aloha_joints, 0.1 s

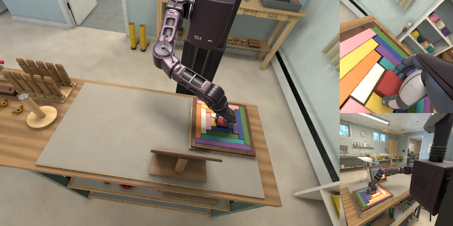R joints 75 -2 -90 70 98 -55 -38, 440 207 53, -1 0 -100, -21 98 0, 43, tips 13 11 105, 20 66 105, 5 66 105, -9 36 47, -18 35 43. Torso joints 648. Base. Camera 928 59 665, -58 -13 -81, -33 94 9
[1.306, -0.031, -1.566, 1.218, 1.704, -0.952, -0.664, 0.53, 0.013, 0.011, 0.105, 0.020, 0.066, 0.105, 0.005, 0.066, 0.105, -0.009, 0.036, 0.047, -0.018, 0.035, 0.043, 0.648, 0.000, 0.000, 0.000]

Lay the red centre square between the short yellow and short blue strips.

[1.306, -0.032, -1.566, 1.217, 1.704, -0.952, -0.664, 0.55, 0.013, 0.009, 0.105, 0.020, 0.068, 0.105, 0.005, 0.068, 0.105, -0.009, 0.036, 0.046, -0.018, 0.035, 0.043, 0.648, 0.000, 0.000, 0.000]
